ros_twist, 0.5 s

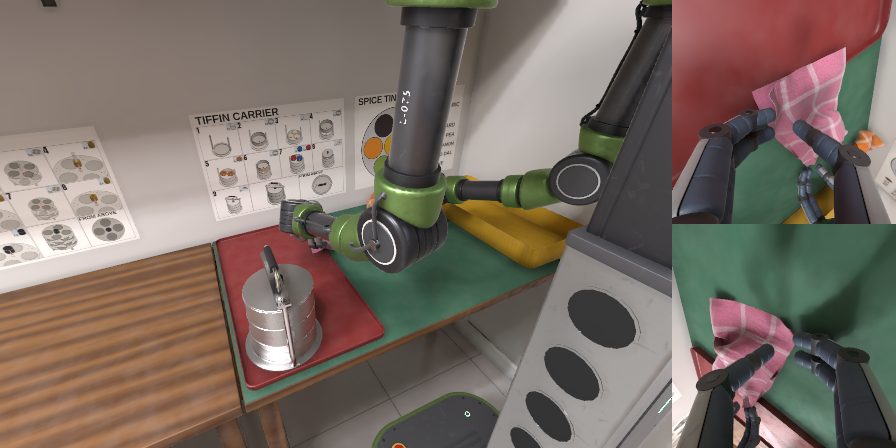R 544 -6 31, 33 33 -89, -76 -47 -45, 20, tips 0 -19 145, 12 18 146, -12 18 146. L 546 199 49, 33 -33 -88, 76 -46 46, 18, tips 0 18 145, 12 -17 146, -12 -17 146. Base. Camera -228 466 570, 80 -33 -50, -40 -92 -4

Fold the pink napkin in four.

right_twist: {linear: {x: -0.004, y: -0.002, z: 0.002}, angular: {x: 0.00, y: 0.00, z: 0.00}}
right_gripper: {position: 0.033}
right_thumb: {thumb_x: 0.000, thumb_y: 0.000, thumb_z: 0.000}
right_index: {index_x: 0.000, index_y: 0.000, index_z: 0.000}
right_middle: {middle_x: 0.000, middle_y: -0.002, middle_z: 0.001}
left_twist: {linear: {x: -0.001, y: 0.001, z: 0.001}, angular: {x: 0.00, y: 0.00, z: 0.00}}
left_gripper: {position: 0.032}
left_thumb: {thumb_x: 0.000, thumb_y: -0.004, thumb_z: 0.000}
left_index: {index_x: 0.000, index_y: 0.000, index_z: 0.000}
left_middle: {middle_x: 0.000, middle_y: 0.002, middle_z: 0.000}
cmd_vel: {linear: {x: 0.000, y: 0.000}, angular: {z: 0.000}}
